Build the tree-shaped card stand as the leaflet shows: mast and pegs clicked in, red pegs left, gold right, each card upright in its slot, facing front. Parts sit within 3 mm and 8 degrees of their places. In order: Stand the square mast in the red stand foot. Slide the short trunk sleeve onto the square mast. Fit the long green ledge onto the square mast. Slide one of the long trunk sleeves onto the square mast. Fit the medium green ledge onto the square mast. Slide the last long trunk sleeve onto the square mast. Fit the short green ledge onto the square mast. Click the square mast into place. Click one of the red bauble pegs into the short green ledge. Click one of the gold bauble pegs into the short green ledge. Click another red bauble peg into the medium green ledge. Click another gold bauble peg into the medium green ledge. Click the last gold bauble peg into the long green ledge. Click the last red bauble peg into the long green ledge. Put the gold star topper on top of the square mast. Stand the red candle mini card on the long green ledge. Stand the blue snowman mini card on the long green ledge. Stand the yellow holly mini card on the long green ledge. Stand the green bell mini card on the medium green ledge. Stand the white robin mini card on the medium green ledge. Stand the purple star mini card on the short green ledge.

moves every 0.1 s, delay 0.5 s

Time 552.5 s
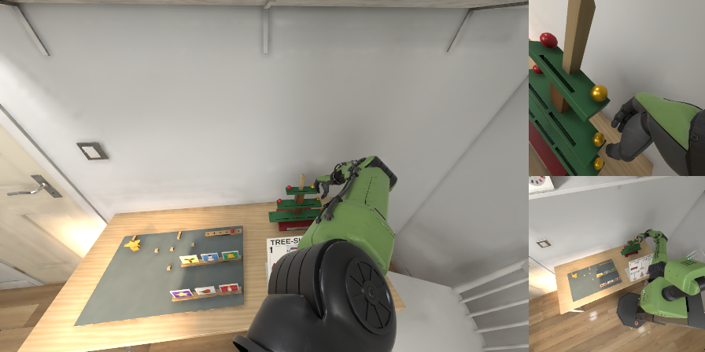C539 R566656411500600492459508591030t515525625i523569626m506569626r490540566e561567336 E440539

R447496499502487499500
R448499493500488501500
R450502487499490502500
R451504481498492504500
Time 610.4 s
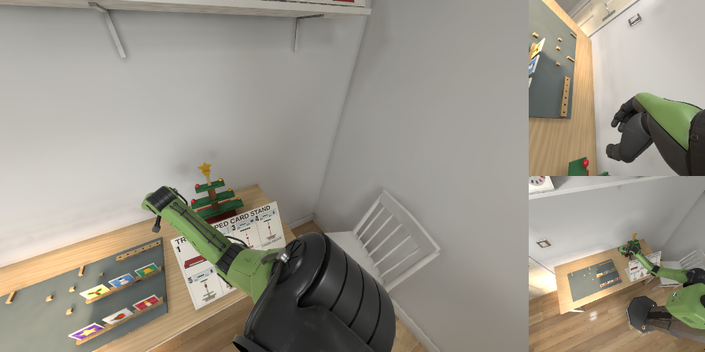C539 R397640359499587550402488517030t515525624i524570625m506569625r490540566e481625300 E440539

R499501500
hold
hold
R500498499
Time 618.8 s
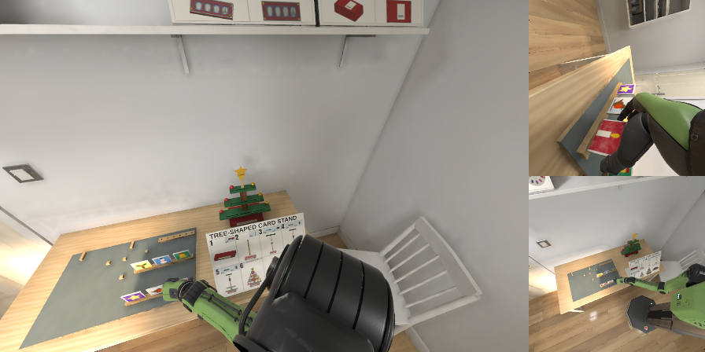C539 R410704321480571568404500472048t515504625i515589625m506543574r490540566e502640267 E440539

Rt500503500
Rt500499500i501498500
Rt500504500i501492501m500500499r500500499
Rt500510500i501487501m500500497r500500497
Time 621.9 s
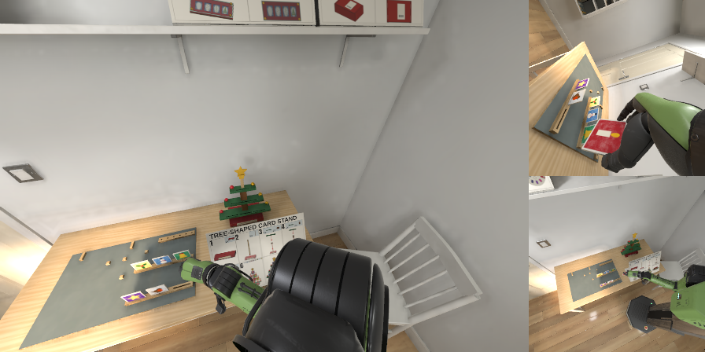C539 R440668321471574560406466497043t516508624i515588625m506545563r490543556e547635264 E440539

R542497473496491506500t499512499i501488500
R534491475495492506500
R519493484
R506498495499499501500
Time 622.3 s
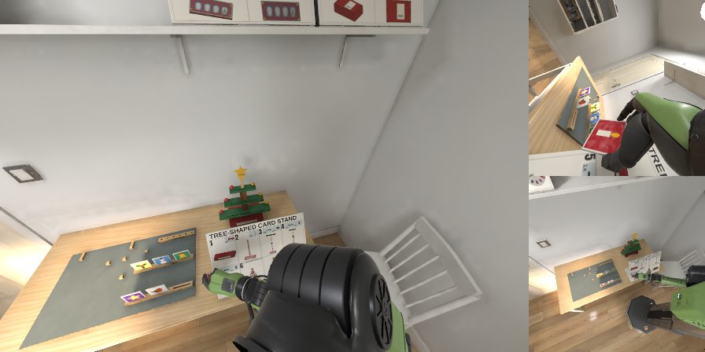C539 R461673311457571556412455489043t516508624i515588625m506545563r490543556e569622263 E440539

hold
R499500501500500500500
hold
R500495500t502512500e500495500
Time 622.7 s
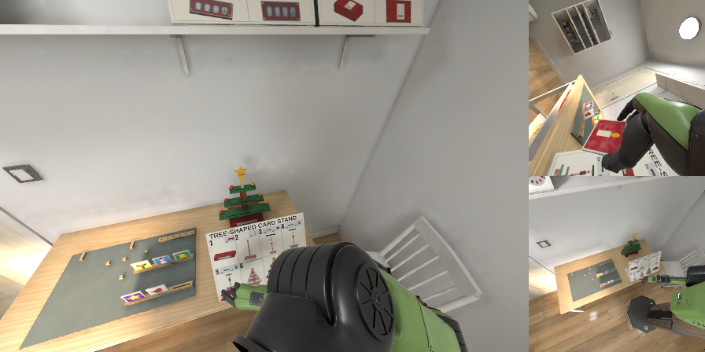C539 R477671300445569546418446482043t515508624i515588626m506545563r490543556e581610264 E440539

R500489500e500489500
R500486500e500486500
R500490500e500490500
hold
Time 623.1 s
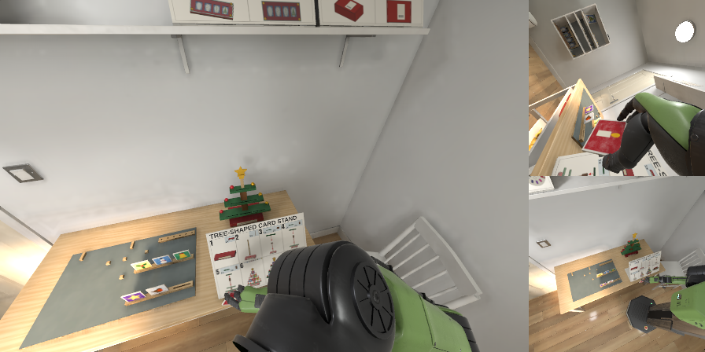C539 R477671300444569545418446481043t514508624i515588626m506545563r490543556e581610265 E440539

hold
hold
hold
hold
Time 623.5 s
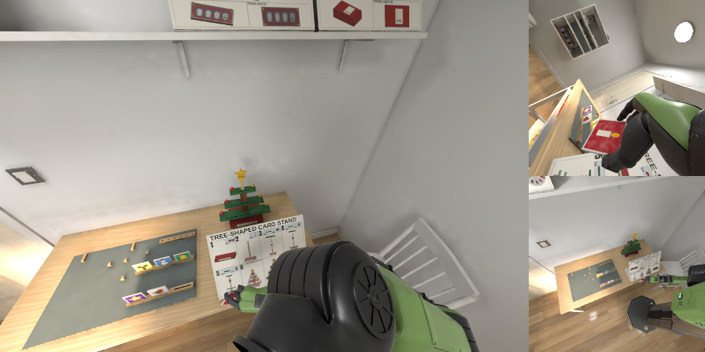C539 R477671300444569546418446482044t515508624i515588626m506545563r490543556e581610265 E440539

B506500500
B517500499
B531500499
B543500498
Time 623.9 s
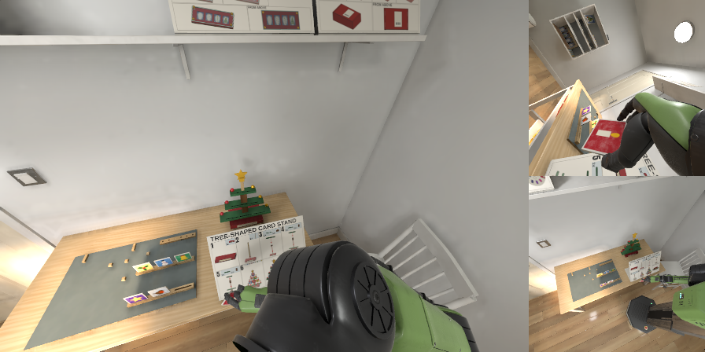C539 R477671300444569546418446482044t516508625i515588626m506545563r490543556e581610264 E440539

B552500498
B558500497
B562500497
B563500497
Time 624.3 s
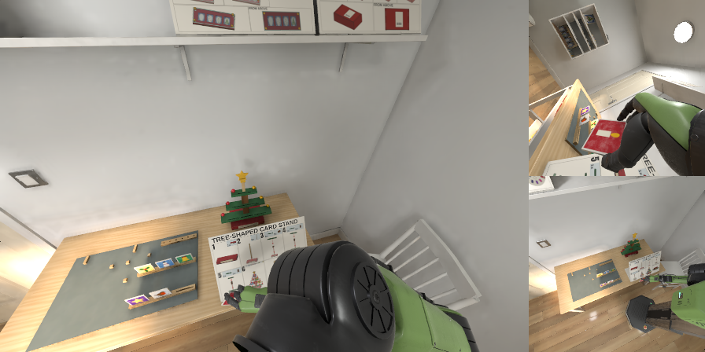C539 R476671300444569546418446481044t516508625i515588626m506545563r490543556e579610266 E440539

B562500497
B556500497
B549500497
B539500498
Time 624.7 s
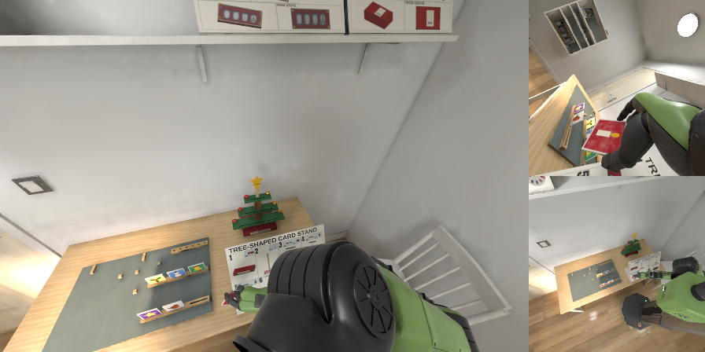C539 R477671300444569546418446482044t516508625i515588626m506545563r490543556e581610264 E440539

B526500499
B512500500
B503500504
B500500510
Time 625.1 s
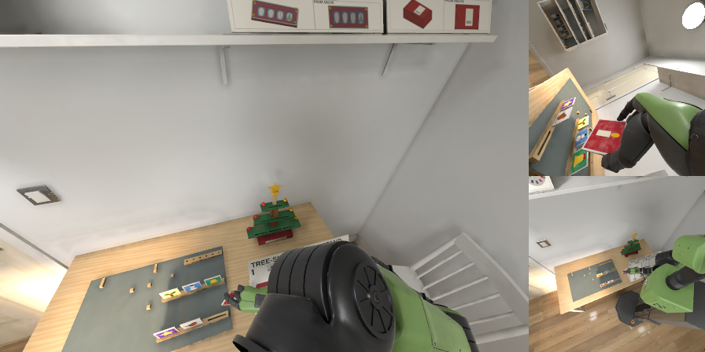C539 R478671300444570545418446482044t516508625i515588626m506545563r490543556e582610264 E440539

B499500513
hold
hold
hold
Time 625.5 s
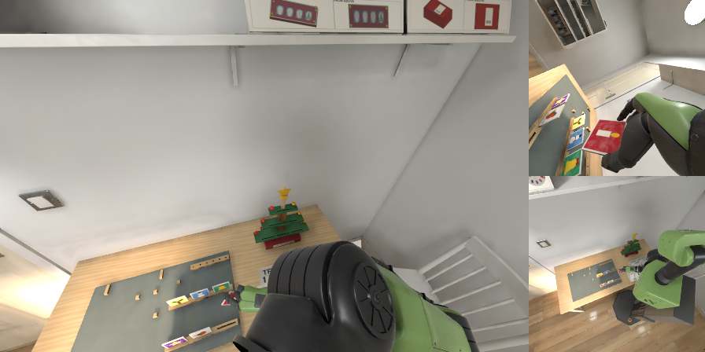C539 R477671300444569545418446482044t516508625i515588626m506545563r490543556e582610264 E440539

hold
R492494514499495501500
R483487528499491502500
R474478533499490503500
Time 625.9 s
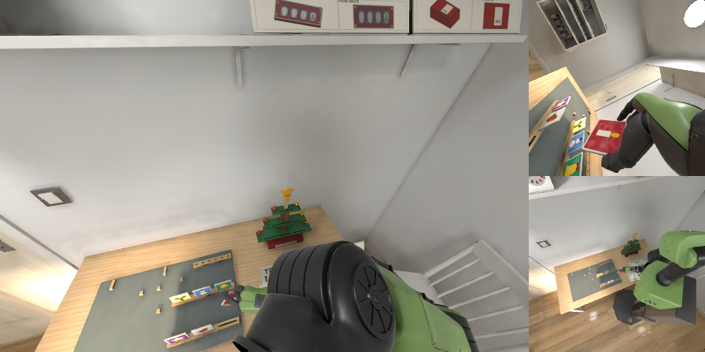C539 R477671300444569546418446482044t516508625i515588626m506545563r490543556e582610264 E440539

R470471530499490504500
R468465527499490503500
R469464526499491501500
R476473533500495496500
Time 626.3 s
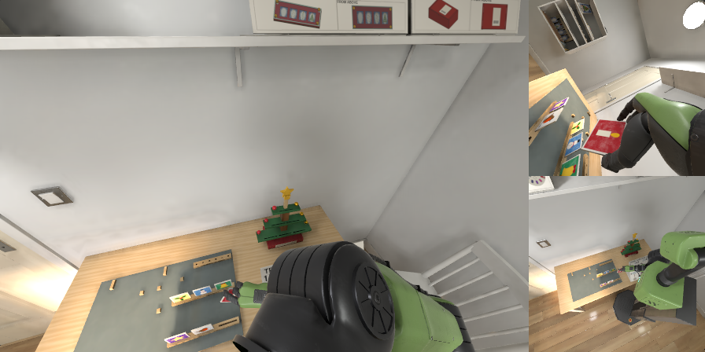C539 R473668306440569541420444476044t516508625i515588626m506545563r490543556e580610276 E440539

R484485542502498491500
R497500547503502487500
R508512547503506486500
R518519544503508487500
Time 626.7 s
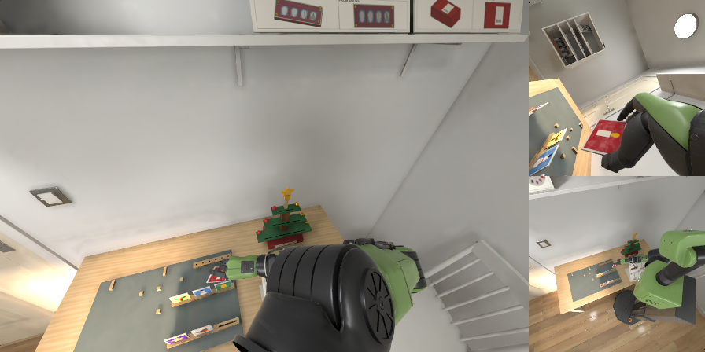C539 R460654318432567530426441466044t516508625i515588626m506545563r490543556e575605301 E440539

R524522540503507488500
R529524536503507489500
R532525534502506490500
R535526530502505490500
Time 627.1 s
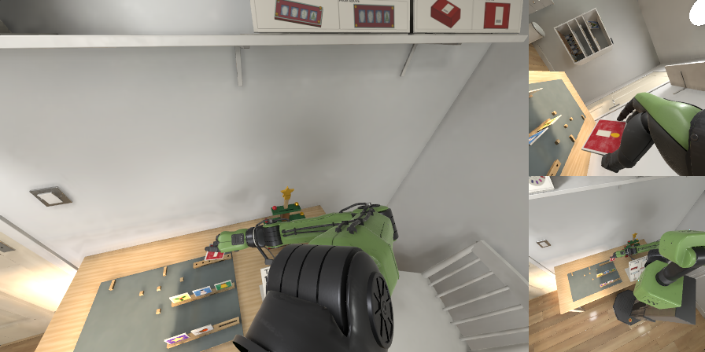C539 R459653336446577533417456466044t516508625i515588626m506545563r490543556e569593319 E440539

R538525526501504490500
R541525522500503491500
R543523519500502492500
R546523515500501493500
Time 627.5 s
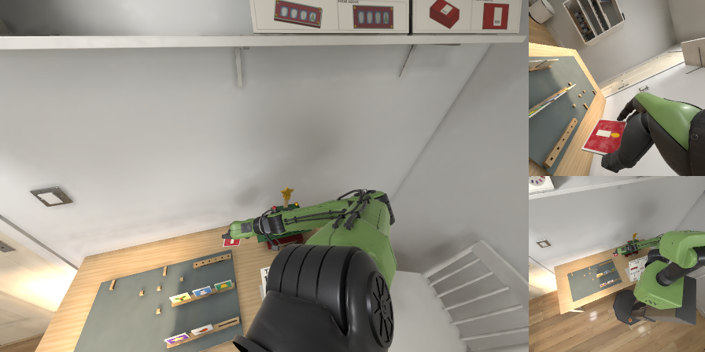C539 R472664354462583540408471474044t516508625i515588626m506545563r490543556e568588323 E440539

R548521513500500494500
R549519511499500494500
R551517509500500495500
R550515508501499496500
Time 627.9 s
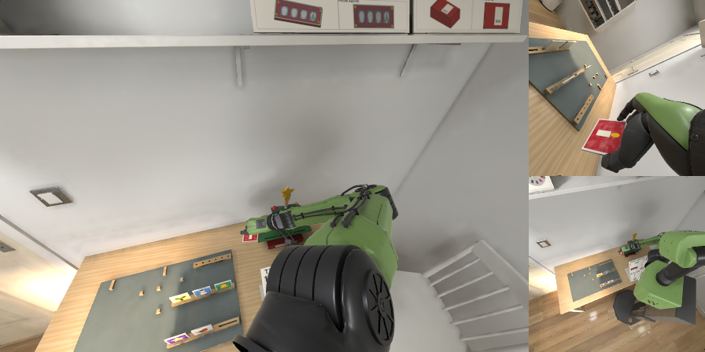C539 R490675364475587542404484478044t516508625i515588626m506545563r490543556e569585324 E440539

R549514508503498498500
R540512510507499500500
R529512512510499501500
R515511513512500502500
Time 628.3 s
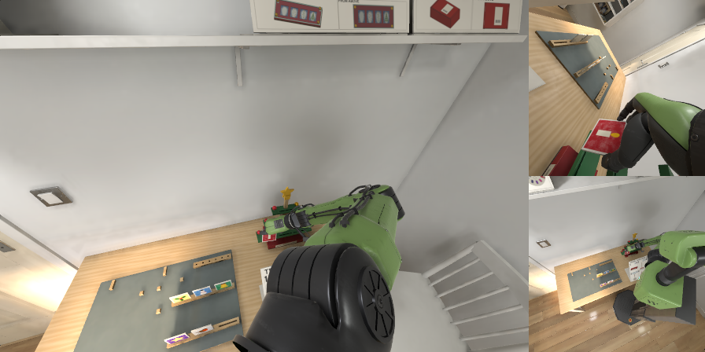C539 R511683369482589542403491478044t516508625i515588626m506545563r490543556e571585322 E440539

R503510514513501503500
R497508512511501502500
R497506509508501501500
R498504505
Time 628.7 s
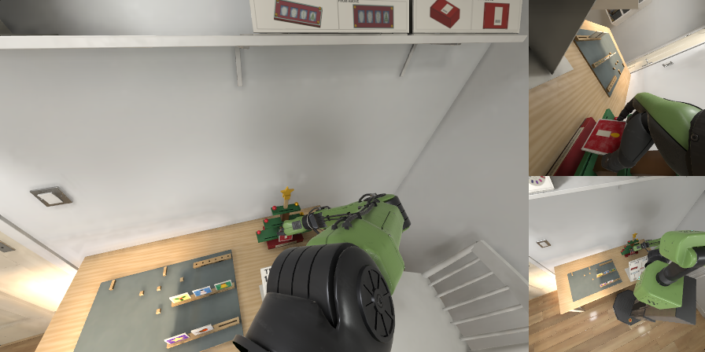C539 R529689373482585549403494475044t516508625i515588626m506545563r490543556e573590317 E440539

R499501502502500500500
R500500500
hold
hold
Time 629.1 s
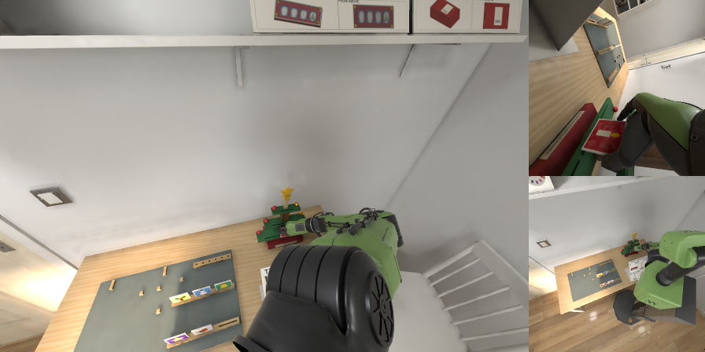C539 R529692379480576562403495475044t516508625i515588626m506545563r490543556e571599313 E440539

hold
hold
R499500499
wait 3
R499501502502500501500
R498502505504500502500
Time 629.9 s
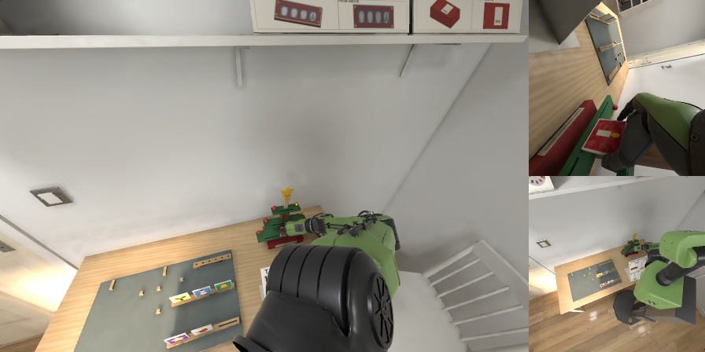C539 R529692379480575563403495475044t516508625i515588626m506545563r490543556e570600313 E440539

R498502504
R499501502502500500500
hold
R500500501
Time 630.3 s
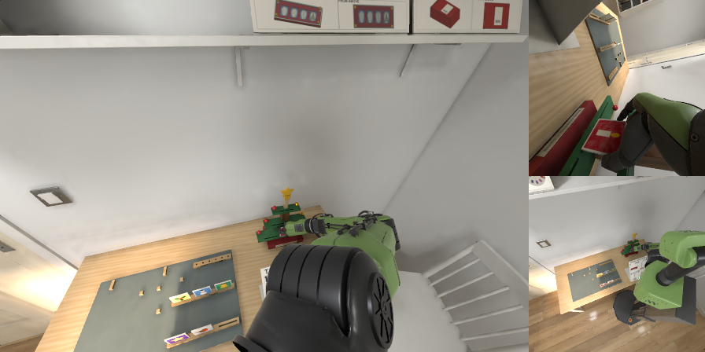C539 R529692380479574564403495475044t516508625i515588626m506545563r490543556e570601312 E440539

hold
hold
hold
R500499498499500500500t499512499i501489500
